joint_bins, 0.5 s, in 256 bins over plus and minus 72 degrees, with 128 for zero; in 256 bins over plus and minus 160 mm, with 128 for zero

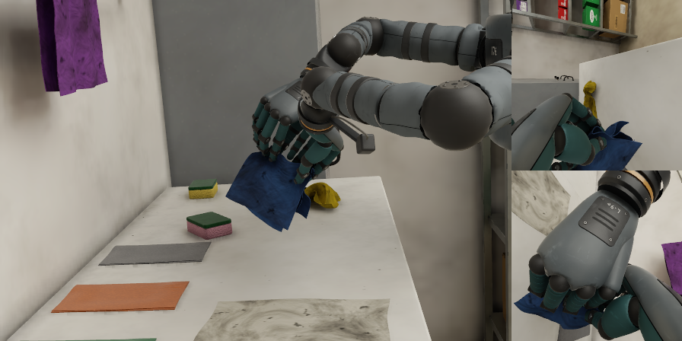R joints 102 27 -97 110 53 -60 26, 501 15 197, 49 -22 -84, 49 87 6, 0, tips 16 34 124, 21 49 125, 4 48 126, -13 47 122, -27 49 109. L joints 75 51 -74 109 106 -51 -88, 449 42 155, 56 -31 -77, 52 85 4, 0, tips 15 -40 124, 20 -54 124, 4 -50 127, -13 -47 121, -27 -49 109. Torso joints 774. Camera 380 1201 401, 13 -97 -19, -99 -11 -8

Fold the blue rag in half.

127 127 121 133 94 127 125 0 128 128 128 128 128 128 128 128 128 128 128 128 128 128 128 115 131 128 135 99 164 128 0 128 128 128 128 128 128 128 128 128 128 128 128 128 128 128 128
